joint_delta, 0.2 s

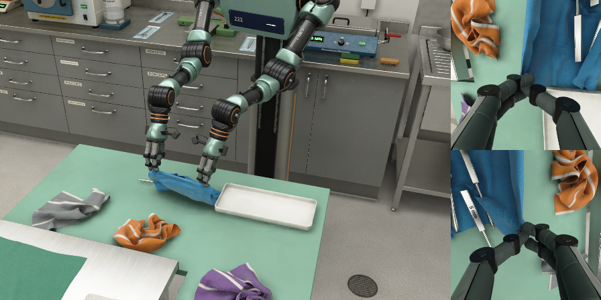R joints 41 -13 49 -7 -64 4, 718 -81 963, 45 12 -89, 89 4 46, 0, tips 0 -6 146, 12 3 148, -12 5 146. L joints 38 -12 55 -8 -66 8, 709 105 962, 45 -9 -89, -89 -4 -45, 0, tips 0 2 145, 12 3 145, -12 -4 146. Torso joints 861. Base. Camera 1760 734 1884, -74 -39 -55, -47 88 1

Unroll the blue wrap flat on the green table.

R500507449497583511500t500515492i500488494m500491496 L510506435508587490500t500475484i500516491m500522489 B500500500
